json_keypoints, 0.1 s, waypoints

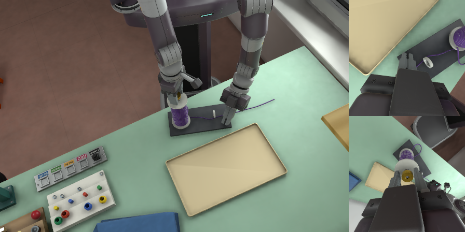R 380 -69 198, -1 0 -100, -90 44 1, 38. L 410 104 28, 45 -38 -81, -64 -77 0, 5. Base. Camera 972 -35 1089, -50 -5 -87, 9 99 -11
{"right": {"points": [380.5, -69.6, 318.1, 405.7, -82.3, 198.0, 354.0, -56.7, 198.3]}, "left": {"points": [355.8, 149.3, 125.0, 401.9, 94.3, 27.9, 417.8, 113.4, 27.9]}, "base": [0.0, 0.0, 0.000]}

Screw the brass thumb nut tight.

{"right": {"points": [380.9, -68.4, 318.1, 408.4, -62.7, 198.0, 352.0, -74.9, 198.3]}, "left": {"points": [355.1, 148.5, 121.5, 400.2, 93.7, 23.8, 417.7, 114.9, 23.9]}, "base": [0.1, 0.1, 0.000]}
